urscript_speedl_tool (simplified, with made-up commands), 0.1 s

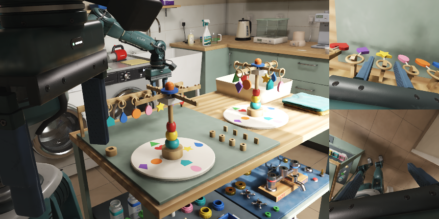R -94 135 247, 0 100 0, -23 0 -97, 110. L -41 395 1304, 0 100 0, -81 0 -59, 48. Base. Camera 1372, -2 34 94, 100 5 0

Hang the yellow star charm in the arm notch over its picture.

right: speedl(in_tool([0.000, 0.000, 0.000, 0.00, 0.00, 0.00]), a=5)
right: rq_move(0)
left: speedl(in_tool([-0.003, -0.009, 0.001, 0.00, 0.00, 0.00]), a=5)
left: rq_move(180)
set_base([0.000, 0.000, 0.00])
